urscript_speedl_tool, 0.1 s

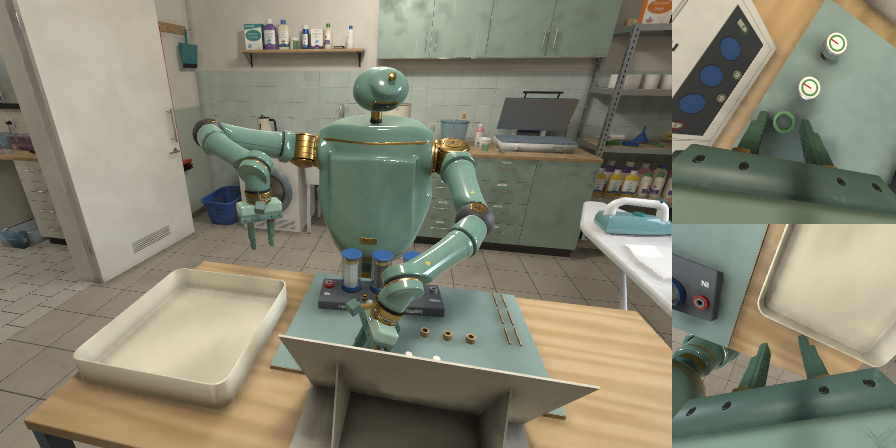R -204 432 865, -1 100 -2, -89 -1 -45, 39. L 51 588 599, -42 91 -6, -14 0 99, 44. Base. Camera 1479, 0 40 92, 100 0 0

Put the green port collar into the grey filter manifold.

speedl(in_tool([0.000, 0.000, 0.000, 0.00, 0.00, 0.00]), a=5) # right
rq_move(164) # right
speedl(in_tool([-0.008, -0.001, 0.004, 0.03, 0.00, -0.08]), a=5) # left
rq_move(199) # left
set_base([0.000, 0.000, 0.00])
